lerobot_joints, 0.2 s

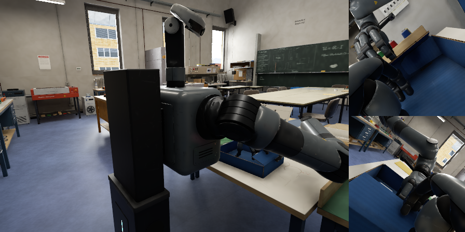R joints 47 44 -41 79 120 -68 -72, 585 -69 885, -4 43 -90, -7 90 43, 46, tips 13 7 123, 25 59 118, 6 80 121, -14 64 117. L joints 44 43 -48 85 111 -53 -65, 580 34 831, 3 -38 -93, -6 92 -38, 88, tips 17 36 107, 25 -68 125, 6 -68 124, -14 -68 121. Torso joints 629. Base. Camera -327 -503 1292, 58 79 -22, 80 -59 -2
{"right_j1.pos": 46.8, "right_j2.pos": 44.3, "right_j3.pos": -40.8, "right_j4.pos": 79.3, "right_j5.pos": 120.1, "right_j6.pos": -67.8, "right_j7.pos": -72.0, "right_grip.pos": 48, "right_thumb_x.pos": 13.4, "right_thumb_y.pos": 6.7, "right_thumb_z.pos": 123.0, "right_index_x.pos": 24.7, "right_index_y.pos": 58.5, "right_index_z.pos": 118.4, "right_middle_x.pos": 5.6, "right_middle_y.pos": 80.3, "right_middle_z.pos": 120.5, "right_ring_x.pos": -14.2, "right_ring_y.pos": 63.8, "right_ring_z.pos": 117.2, "left_j1.pos": 44.0, "left_j2.pos": 43.1, "left_j3.pos": -47.6, "left_j4.pos": 85.1, "left_j5.pos": 111.5, "left_j6.pos": -52.6, "left_j7.pos": -64.6, "left_grip.pos": 92, "left_thumb_x.pos": 17.0, "left_thumb_y.pos": 36.4, "left_thumb_z.pos": 106.5, "left_index_x.pos": 25.4, "left_index_y.pos": -68.3, "left_index_z.pos": 125.2, "left_middle_x.pos": 5.6, "left_middle_y.pos": -68.1, "left_middle_z.pos": 124.3, "left_ring_x.pos": -14.5, "left_ring_y.pos": -68.2, "left_ring_z.pos": 121.2, "t1.pos": 629.3, "forward.pos": 0.0, "left.pos": 0.0, "turn_left.pos": 0.0}

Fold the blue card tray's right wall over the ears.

{"right_j1.pos": 47.7, "right_j2.pos": 44.1, "right_j3.pos": -42.6, "right_j4.pos": 79.6, "right_j5.pos": 117.8, "right_j6.pos": -67.1, "right_j7.pos": -70.5, "right_grip.pos": 49, "right_thumb_x.pos": 13.6, "right_thumb_y.pos": 7.1, "right_thumb_z.pos": 123.2, "right_index_x.pos": 24.7, "right_index_y.pos": 61.4, "right_index_z.pos": 121.0, "right_middle_x.pos": 5.6, "right_middle_y.pos": 77.3, "right_middle_z.pos": 121.5, "right_ring_x.pos": -14.2, "right_ring_y.pos": 67.8, "right_ring_z.pos": 120.2, "left_j1.pos": 43.4, "left_j2.pos": 42.4, "left_j3.pos": -47.0, "left_j4.pos": 84.1, "left_j5.pos": 112.4, "left_j6.pos": -52.8, "left_j7.pos": -66.1, "left_grip.pos": 89, "left_thumb_x.pos": 17.1, "left_thumb_y.pos": 34.1, "left_thumb_z.pos": 109.0, "left_index_x.pos": 25.7, "left_index_y.pos": -68.2, "left_index_z.pos": 125.2, "left_middle_x.pos": 5.6, "left_middle_y.pos": -68.0, "left_middle_z.pos": 125.1, "left_ring_x.pos": -14.3, "left_ring_y.pos": -68.1, "left_ring_z.pos": 121.2, "t1.pos": 628.9, "forward.pos": 0.0, "left.pos": 0.0, "turn_left.pos": 0.0}
